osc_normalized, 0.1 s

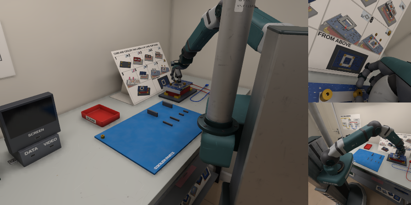R 673 400 66, 0 0 -100, 85 52 0, 6, tips 13 32 106, 23 61 108, 7 44 71. Base. Camera -473 200 478, 87 25 -43, 29 -96 2

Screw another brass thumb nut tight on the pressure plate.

[0.000, 0.000, 0.000, 0.000, 0.000, 0.000, 0.97, 0.009, 0.010, 0.000, 0.002, -0.009, -0.001, 0.000, 0.000, 0.000, 0.000, 0.000, 0.000]
